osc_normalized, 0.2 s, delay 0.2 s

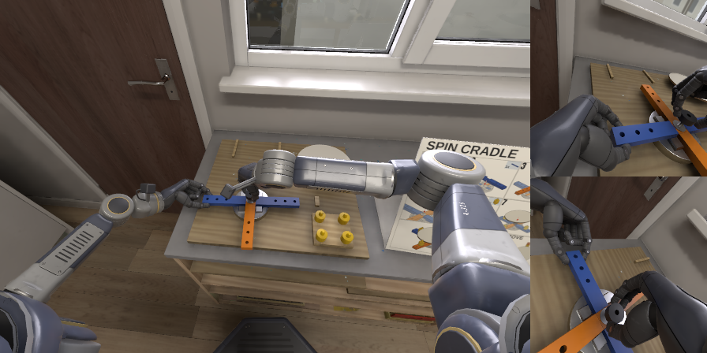R 481 47 88, 0 0 -100, 87 50 0, 25, tips 14 26 124, 24 66 126, 6 67 125, -10 43 56, -22 42 51. L 485 187 49, -2 -80 -60, -100 3 0, 13, tips 16 -27 124, 16 -67 125, 6 -44 70, -10 -40 62, -21 -39 56. Base. Head 0 50. Camera 111 2 604, 65 0 -76, 0 -100 0

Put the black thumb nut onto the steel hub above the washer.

[-0.006, -0.001, -0.017, 0.000, 0.000, 0.000, 0.78, 0.000, 0.000, 0.000, 0.002, 0.009, 0.003, 0.000, 0.000, 0.000, 0.000, 0.000, 0.000, 0.000, 0.000, 0.000, 0.000, 0.000, 0.000, 0.000, 0.000, 0.000, 1.00, 0.000, 0.000, 0.000, 0.000, 0.000, 0.000, 0.000, 0.000, -0.012, 0.001, -0.005, -0.010, 0.000, 0.000, -0.007, 0.000, 0.000, 0.000, 0.000, 0.000]
